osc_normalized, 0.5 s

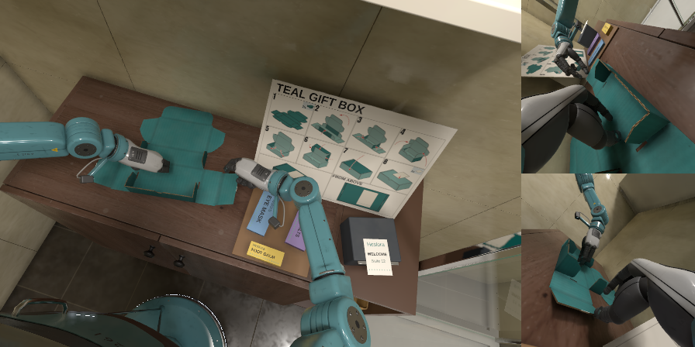R 541 -92 51, 17 51 -84, 25 81 54, 17, tips 13 23 125, 15 66 126, 6 43 74. L 509 120 17, 27 5 -96, -15 99 1, 12, tips 15 -28 124, 15 -66 125, 7 -43 74. Base. Camera 211 -199 797, 43 5 -90, 28 -96 8

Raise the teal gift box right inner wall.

[-0.005, 0.059, 0.165, 0.000, 0.000, 0.000, 0.87, 0.010, 0.020, -0.006, 0.000, 0.000, 0.000, 0.000, 0.000, 0.000, 0.000, 0.000, 0.000, 0.000, 0.000, 0.000, 0.61, 0.008, 0.006, -0.001, 0.000, 0.000, 0.000, 0.000, 0.000, 0.000, 0.000, 0.000, 0.000]
